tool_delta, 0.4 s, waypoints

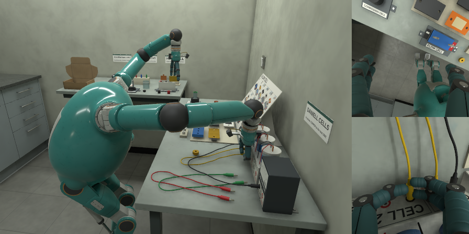R 287 505 852, 6 96 27, 11 -27 96, 3, tips 0 -11 129, 12 7 130, -12 10 130. L -1 292 1433, -1 100 0, 22 0 -98, 126, tips 0 75 145, 12 -74 147, -12 -74 147. Base. Camera 535, 0 37 93, 100 0 0

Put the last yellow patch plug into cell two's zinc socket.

R486498498500500500497t500520484i500483489m500481488 L502500499500501500500 B500500500
